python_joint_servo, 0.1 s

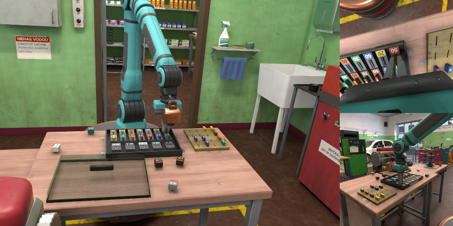R joints 14 -5 130 0 55 13, 518 -110 40, -1 0 -100, 44 90 0, 7. Camera 1367 -802 532, -72 60 -36, 62 78 7
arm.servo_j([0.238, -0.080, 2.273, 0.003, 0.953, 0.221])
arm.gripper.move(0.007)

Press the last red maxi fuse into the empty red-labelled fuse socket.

arm.servo_j([0.238, -0.081, 2.272, 0.003, 0.956, 0.221])
arm.gripper.move(0.022)
